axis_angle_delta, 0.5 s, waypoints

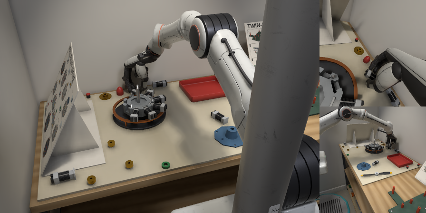R 873 104 34, -3 4 -100, 84 54 0, 39, tips 21 36 177, 34 96 179, 9 97 178, -14 57 94, -30 55 85. Base. Camera -245 325 628, 82 -24 -52, -29 -96 -2

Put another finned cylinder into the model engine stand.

position: 0.0 0.0 0.0; gripper: 2.1; thumb: 0.0 0.8 -0.1; index: 0.0 -0.8 -0.1; middle: 0.0 -0.9 0.0; ring: 0.0 0.0 0.0; little: 0.0 0.0 0.0
